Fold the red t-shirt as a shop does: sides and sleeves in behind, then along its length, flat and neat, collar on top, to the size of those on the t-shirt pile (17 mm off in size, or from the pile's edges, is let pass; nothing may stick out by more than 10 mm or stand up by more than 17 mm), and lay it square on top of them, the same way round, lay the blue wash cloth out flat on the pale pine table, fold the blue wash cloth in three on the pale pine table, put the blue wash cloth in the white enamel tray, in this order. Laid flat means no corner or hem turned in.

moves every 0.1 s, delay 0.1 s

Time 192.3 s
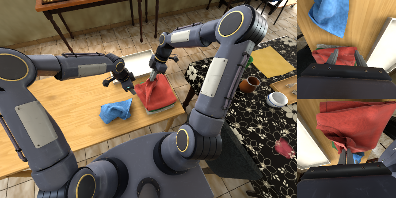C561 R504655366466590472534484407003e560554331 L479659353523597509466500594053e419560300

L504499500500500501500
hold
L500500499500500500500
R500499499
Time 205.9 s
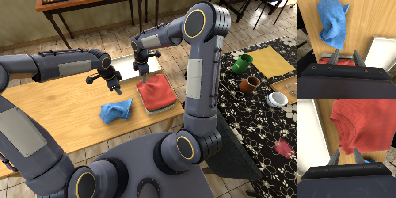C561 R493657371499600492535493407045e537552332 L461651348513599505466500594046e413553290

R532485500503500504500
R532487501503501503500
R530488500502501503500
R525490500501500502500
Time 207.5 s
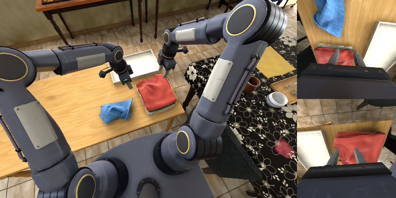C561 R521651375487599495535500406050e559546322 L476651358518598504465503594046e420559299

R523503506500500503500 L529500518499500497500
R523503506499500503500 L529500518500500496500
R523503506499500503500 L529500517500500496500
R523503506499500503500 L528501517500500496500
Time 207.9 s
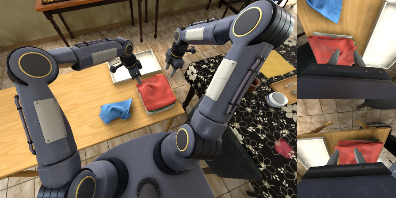C561 R532653378482598493535500406050e565548323 L490652367523597502465506594046e430566308

R522502505499500503500 L527501516500500496500
R522502505499500502500 L526501516500499496500
R521502505499500502500 L525501515499499496500
R520503505499500502500 L523501514499500496500
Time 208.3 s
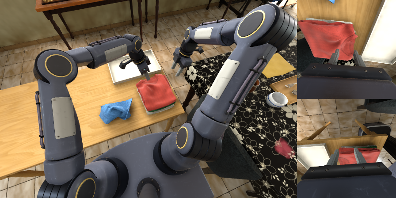C561 R540654380479597492535500406050e568550323 L499652373528596502465509593046e435572312

R518503504499500503500e505507504 L521502513500500496500
R517502504 L520502512500500496500
R514501503500500502500 L518502511500500496500
R512500503 L516503510500500497500
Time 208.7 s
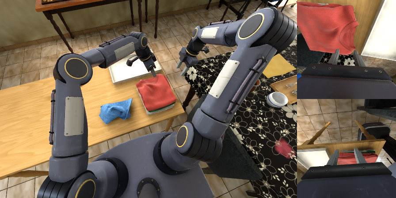C561 R548655383475596491535500406050e571552324 L508653378533594500466512593046e443579316

R507500501 L514506509500499498500
R502499500500500500500 L513509507
L510511506500500498500
L510513506
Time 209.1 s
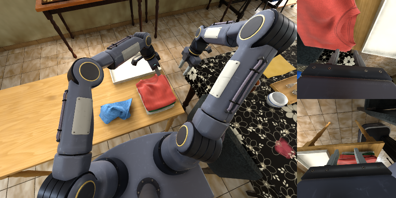C561 R550655384474596491535500406050e572553325 L514656382535593500465513593046e449585318

L508513505
L507512503501500499500
L505511503
L504509502500499499500
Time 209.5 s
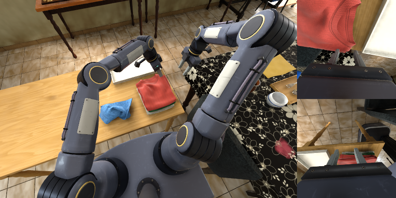C561 R550655384474596491535500406050e572553325 L518662385537593500466513593046e453591320

L503507500500499499500
L501505499
L499505499
L499505499
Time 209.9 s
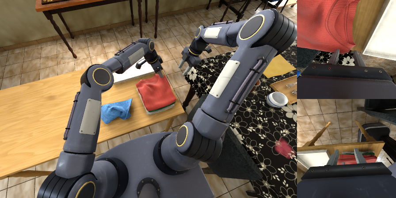C561 R550655383474596491535500406050e572553325 L519665386538592500465514593046e455594320

L499506499
L499506498
L499505498
L499504499
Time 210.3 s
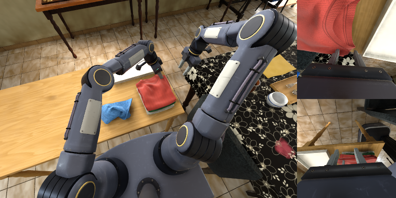C561 R550655383474596491535500406050e572553325 L519668386538592500465514593046e455596321

L499502499
hold
L499500498500500500497
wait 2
L500500499
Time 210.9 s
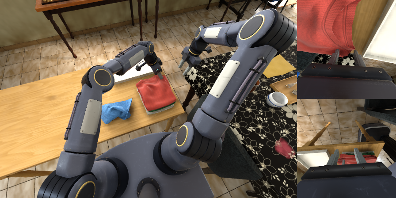C561 R550655384474596491535500406050e572553325 L519669386538592500465514593046e455596321

hold
hold
hold
L500500498501500500496
L500500497501500500492
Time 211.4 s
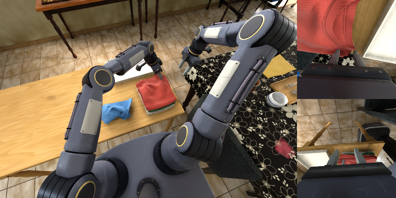C561 R550655384474596491535500406050e572553325 L519669386538592500465514593043e455597321

L500500497
L500500497500500500494
L500500496
L500500497500500500495
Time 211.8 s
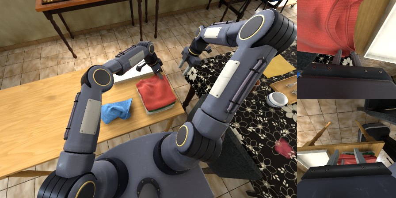C561 R550655384474596491535500406050e572554325 L519669385538592500466514593030e454596321

L500500497
L500499497501500501494
L500499496
L500500497
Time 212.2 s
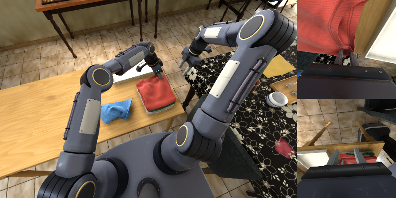C561 R550655384474596491535500406050e572554325 L520669384538592500466515593021e454595321

hold
hold
L500499497500500500496
L500499496500500500490
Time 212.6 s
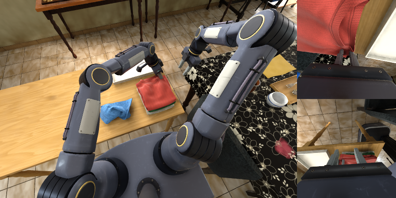C561 R550655384474596491535500406050e572554325 L520669383538593500466514593020e454594321

L500499496
L500500495500500500497
L501500495
L501500496
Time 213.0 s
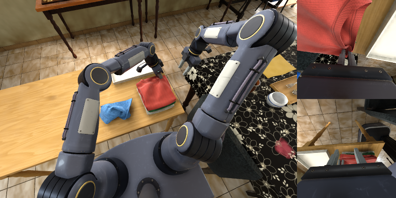C561 R550655384474596491535500406050e572553325 L520668382538593500466514593009e453593320

hold
hold
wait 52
L499498497
L499496497
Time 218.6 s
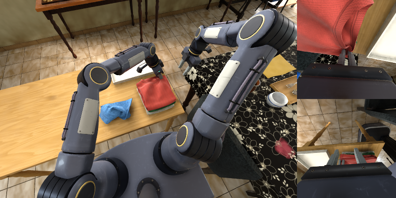C561 R550655384474596491535500406050e572553325 L520668382538593500465514593008e453592320

L499494497
L499493498e496501500
L498492498e495500500
L497492498500500500495e498498500
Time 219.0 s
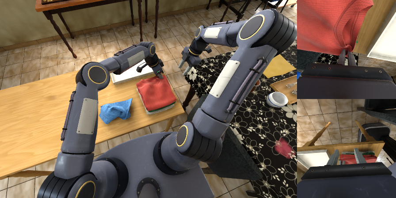C561 R550655384474596491535500406050e572553325 L520666381538593500466514593007e452591320

L498492498
L499494498
L499497498
hold
